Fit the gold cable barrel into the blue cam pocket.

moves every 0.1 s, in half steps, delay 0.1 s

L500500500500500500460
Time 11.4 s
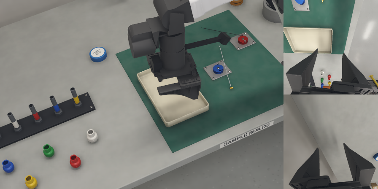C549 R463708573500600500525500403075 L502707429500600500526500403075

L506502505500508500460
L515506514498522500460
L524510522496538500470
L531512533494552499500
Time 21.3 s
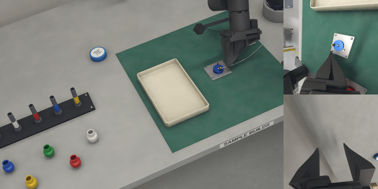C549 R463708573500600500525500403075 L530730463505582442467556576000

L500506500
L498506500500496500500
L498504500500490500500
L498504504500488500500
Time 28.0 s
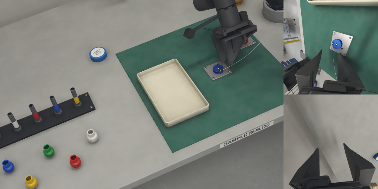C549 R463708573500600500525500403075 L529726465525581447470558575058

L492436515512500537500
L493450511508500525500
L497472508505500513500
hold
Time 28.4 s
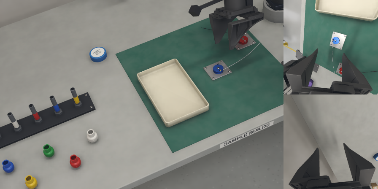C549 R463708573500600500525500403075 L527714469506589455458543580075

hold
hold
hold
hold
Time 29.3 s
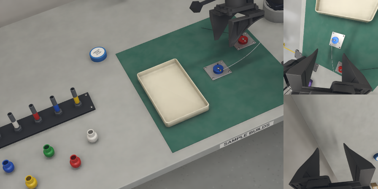C549 R463708573500600500525500403075 L527713469505589455458542580075

done
